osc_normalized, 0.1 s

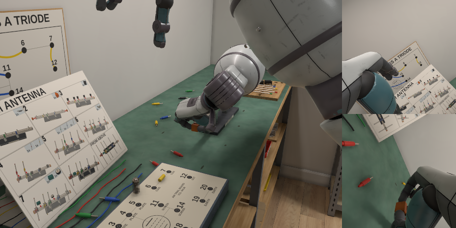R 642 175 74, 3 -59 -80, 100 -5 8, 8, tips 25 38 132, 27 76 135, 9 55 79. L 625 548 452, 42 -7 -91, -89 16 -42, 119, tips 21 14 152, 30 -130 154, 6 -130 154. Base. Camera 286 1056 498, 42 -83 -37, -89 -45 0

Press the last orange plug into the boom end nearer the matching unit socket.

[0.004, -0.003, 0.001, 0.008, -0.001, -0.011, 1.00, 0.000, 0.000, 0.000, 0.000, 0.000, 0.000, 0.000, 0.000, 0.000, 0.000, 0.000, 0.000, 0.000, 0.000, 0.000, -1.00, 0.000, 0.000, 0.000, 0.000, 0.000, 0.000, 0.000, 0.000, 0.000, 0.000, 0.000, 0.000]
